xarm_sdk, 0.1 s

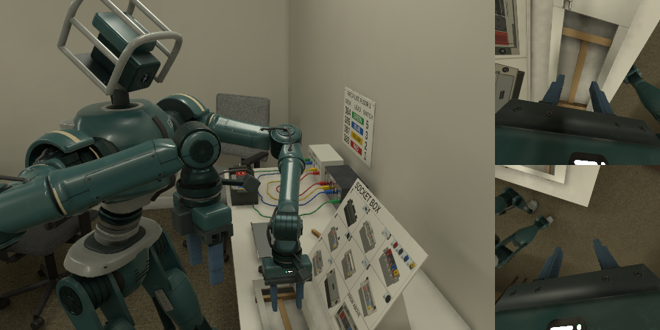R 431 -292 336, 0 0 -100, 87 -50 0, 58. L 458 9 58, 0 -1 -100, -84 -54 0, 48. Base. Camera 767 -802 728, -42 84 -34, 90 44 -3
right.set_servo_cartesian([431.0, -291.7, 335.8, 180.0, -0.2, 59.9])
right.set_gripper_position(449)
left.set_servo_cartesian([458.1, 8.6, 57.7, 179.9, -0.4, -57.0])
left.set_gripper_position(374)
base.move(0.0, 0.0, 0.0)

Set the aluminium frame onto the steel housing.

right.set_servo_cartesian([431.1, -291.9, 336.1, 179.9, -0.2, 59.9])
left.set_servo_cartesian([454.1, 16.1, 37.7, 179.8, -0.3, -56.8])
base.move(0.0, 0.2, 0.0)
